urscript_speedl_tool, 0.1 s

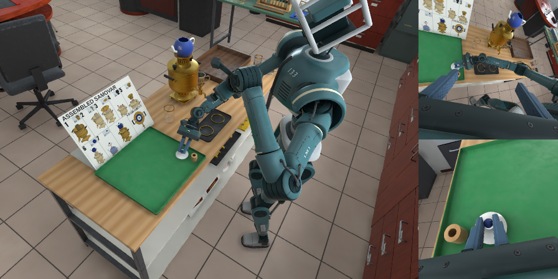R -66 1017 892, -32 64 -69, -91 0 42, 17. L 83 523 754, -23 66 71, 74 -36 57, 110. Base. Camera 1056, 5 72 69, 100 -7 0

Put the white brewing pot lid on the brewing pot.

speedl(in_tool([0.098, 0.000, -0.083, 0.00, 0.00, 0.00]), a=5) # right
rq_move(239) # right
speedl(in_tool([0.000, 0.000, 0.000, 0.00, 0.00, 0.00]), a=5) # left
rq_move(0) # left
set_base([0.000, 0.000, 0.00])
